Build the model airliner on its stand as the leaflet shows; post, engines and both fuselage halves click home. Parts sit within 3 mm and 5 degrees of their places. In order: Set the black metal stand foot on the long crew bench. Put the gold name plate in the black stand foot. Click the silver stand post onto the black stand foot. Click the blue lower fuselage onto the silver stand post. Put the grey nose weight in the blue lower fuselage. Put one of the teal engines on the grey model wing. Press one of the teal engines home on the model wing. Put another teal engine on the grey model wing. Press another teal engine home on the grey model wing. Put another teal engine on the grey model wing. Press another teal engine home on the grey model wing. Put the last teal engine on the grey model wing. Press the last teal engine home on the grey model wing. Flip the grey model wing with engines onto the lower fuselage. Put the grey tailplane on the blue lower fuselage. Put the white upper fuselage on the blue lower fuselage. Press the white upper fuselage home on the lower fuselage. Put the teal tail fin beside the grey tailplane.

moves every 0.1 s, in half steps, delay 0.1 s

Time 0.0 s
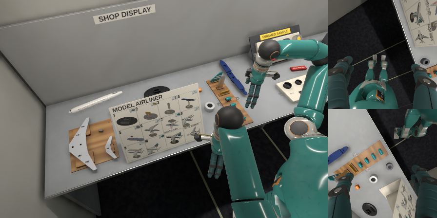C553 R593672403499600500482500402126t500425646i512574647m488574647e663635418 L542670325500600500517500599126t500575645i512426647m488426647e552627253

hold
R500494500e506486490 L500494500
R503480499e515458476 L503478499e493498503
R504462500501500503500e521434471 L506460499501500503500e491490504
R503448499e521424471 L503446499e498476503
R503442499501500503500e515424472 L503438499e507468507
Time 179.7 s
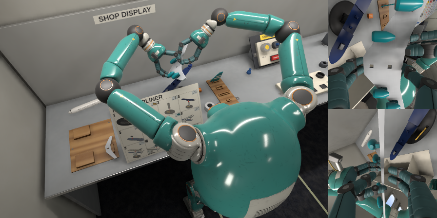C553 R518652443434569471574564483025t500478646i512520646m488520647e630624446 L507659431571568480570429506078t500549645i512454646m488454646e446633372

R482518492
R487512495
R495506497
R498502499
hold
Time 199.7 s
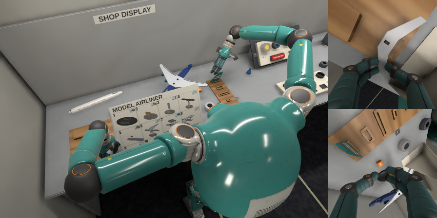C553 R568699471459584464491457410017t500483645i512516647m488517646e648633445 L431722350500600500565500576009t500513644i512485646m488487646e447627287

R536498509528482481500 L459452484e512504479
R536498509527480480500 L451456482e509506484
R535496510527480480500 L441472479e503504495
R538500510525480479500 L436492476
R534496509522482480500 L440498481
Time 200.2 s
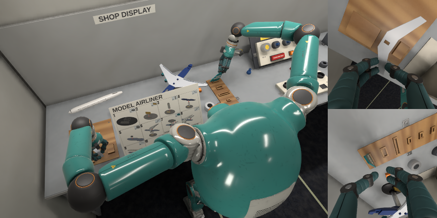C553 R579699474480596483502483402017t500483646i512516647m488517646e649626442 L419711345500600500565500576009t500513644i512485646m488487646e450627283

R530498507520484481500 L451500482
R524500506516486484500 L467500486
R519498506511488488500 L480500491
R514500503509492491500 L490500497
R508500502506496494500
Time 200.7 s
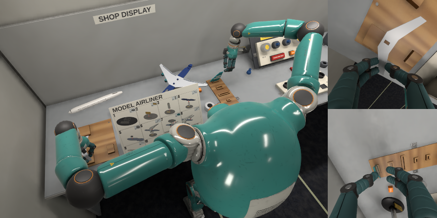C553 R587698477497600498515498401017t500483645i512516647m488517646e650621440 L408710341500600500565500576009t500513644i512485646m488487646e449627285

R504500500
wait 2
L500500500
hold
Lt500468480i500531484m500527485
hold
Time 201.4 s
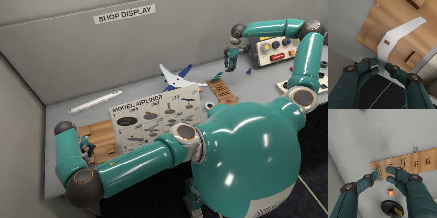C553 R588698477499600500517500401017t500483645i512516647m488517646e650621440 L407710341500600500565500576009t500513644i512485646m488487646e449627285

B499502494
B496505483
B492509468
B489513454
B487516443
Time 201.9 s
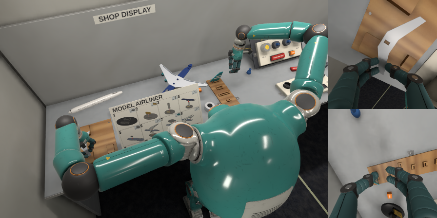C553 R596698473499600500510500401017t500483645i512516647m488517646e654621434 L406710349500600500570500572009t500513644i512486646m488487646e445627289

B485519435
B484521429
B483521427
B484521428
B485520432
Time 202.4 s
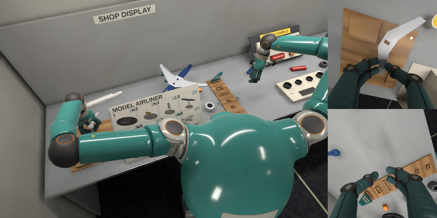C553 R621698451499600500485500401017t500483645i512516647m488517646e667621400 L406710379500600500586500552009t500513644i512486646m488487646e429627310

B486518439
B488514448
B491511461
B494507475
B498503489
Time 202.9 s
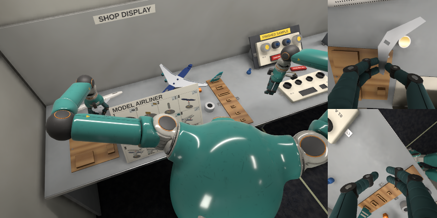C553 R635698430500600501466500406017t500483645i512516647m488517646e671621369 L411710402500600500594500534009t500513644i512486646m488487646e419627332

hold
hold
hold
hold
hold
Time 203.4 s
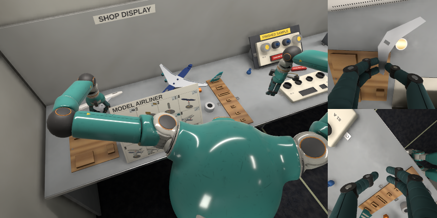C553 R636698430500600500465500406017t500483645i512516647m488517646e671621366 L411710404500600500594500533009t500513644i512486646m488487646e419627334

hold
hold
L518494512
L539488525
L561484538
L577478546
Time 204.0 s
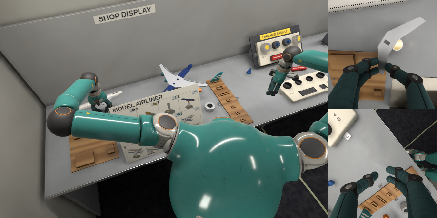C553 R636698430500600500465500406017t500483645i512516647m488517646e671621366 L415709406500600500594500533009t500513644i512486646m488487646e419627336

L587474552500494500500
L594472556500486500500
L596472557500480500500t500469481i500531483
L596474557500476500500
L594474556500474500500
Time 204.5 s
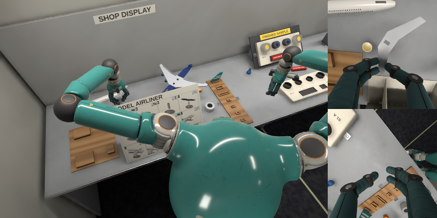C553 R636698430500600500465500406017t500483645i512516647m488517646e671621366 L438702420499600500591501541009t500513644i512486646m488487646e419627351

L595474553502472500500
L595476553502470500500
L595478553500470498500
L597478553500468498500e540496587
L597478553500466500500e548492585
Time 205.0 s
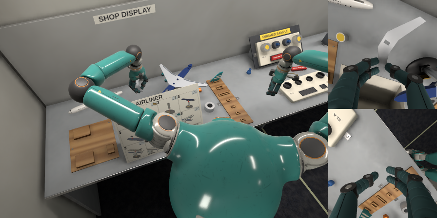C553 R636698430500600500465500406017t500483645i512516647m488517646e671621366 L464695435499600500577501563009t500513644i512486646m488487646e425629373

L597478553502466500500e556492583
L597486553500466500500e562498582
L596478555502466500500
L595486551500466500500
L599492551500468500500
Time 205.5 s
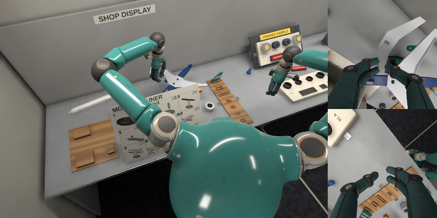C553 R636698430500600501465500406017t500483645i512516647m488517646e671621366 L490690450499600500554501584009t500513644i512486646m488487646e441627395

L599494553502470502500
L599498551502474502500
L599500549500476500500
L599504549500476500500
L597506547502478500500
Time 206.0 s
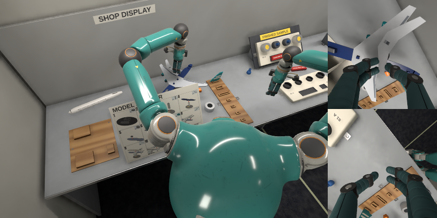C553 R636698430500600500465500406017t500483645i512516647m488517646e671621366 L517689464498600499529501596009t500513644i512486646m488487646e465629412

L591510544502478500500
L581512540502478500500
L565516532502484500500
L547518523502490500500
L524520513502494500500
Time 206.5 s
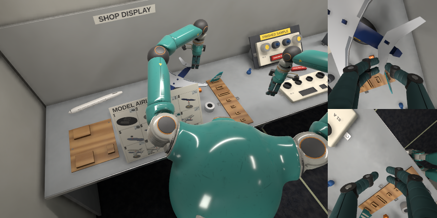C553 R636698430500600500465500406017t500483645i512516647m488517646e671621366 L540691475498600499510501599009t500513644i512486646m488487646e492633420

L508520506
L500514502
hold
hold
hold
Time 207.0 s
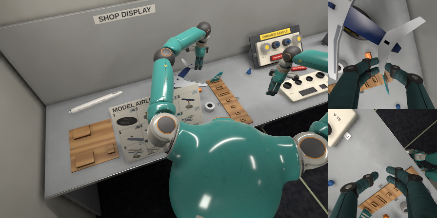C553 R636698430500600500465500406017t500483645i512516647m488517646e671621366 L543695477498600500508500600009t500513644i512486646m488487646e497636420

hold
L500502500502500496500
L500502500506500494500
L498502500506500492500t500469482i500532482m500527485
L498502500506500492500e472492497
L498506500504498494500
